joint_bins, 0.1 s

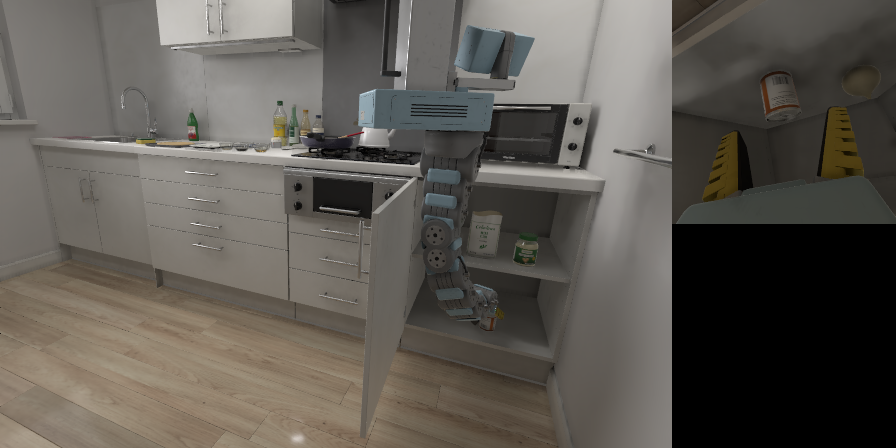R joints -50 -2 11 21 26 -11 -5, 519 336 114, 48 59 -65, -77 64 1, 92. Torso joints 60. Base. Camera -340 -959 920, 13 95 -29, 99 -13 2

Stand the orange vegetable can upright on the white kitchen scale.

129 128 126 128 122 128 130 254 128 128 128 128
